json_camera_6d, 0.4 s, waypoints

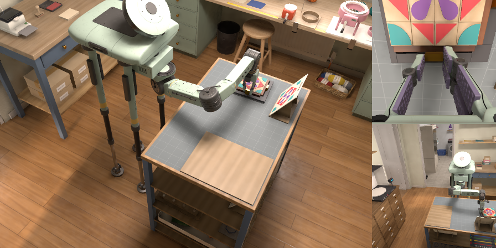R 358 -200 2045, 4 62 78, 91 30 -29, 30. Base. Camera 1455, 2 -66 -75
{"arm": {"position": [0.358, -0.200, 2.045], "rotation": [0.419, -0.721, 0.551, 0.907, 0.305, -0.291], "gripper": 0.030}, "base": [0.000, 0.000, 0.000]}

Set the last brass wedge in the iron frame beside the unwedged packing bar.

{"arm": {"position": [0.359, -0.194, 2.048], "rotation": [0.422, -0.731, 0.537, 0.907, 0.328, -0.265], "gripper": 0.027}, "base": [0.000, 0.000, 0.000]}
